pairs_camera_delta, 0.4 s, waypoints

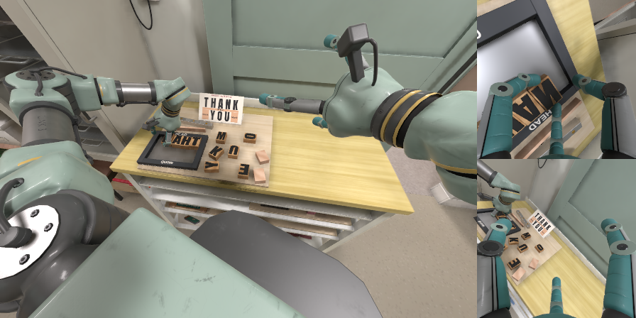R 124 -126 319, -34 -50 79, 93 -28 23, 142, tips 0 -82 147, 71 41 147, -71 41 147. L -307 -96 711, -47 47 75, -87 -37 -33, 58, tips 0 37 147, 32 -18 147, -33 -19 147. Base. Camera 545, 0 -64 -77

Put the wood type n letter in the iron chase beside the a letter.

R: position x=+0 y=+0 z=+0 | L: position x=+4 y=+3 z=+2 rotation rx=+1.0 ry=+0.3 rz=-0.4 grip=-16 thumb thumb_x=+0 thumb_y=+0 thumb_z=+0 index index_x=-8 index_y=+0 index_z=-2 middle middle_x=+9 middle_y=+2 middle_z=-2 | base forward=+0 left=+0 turn_left=+0.0
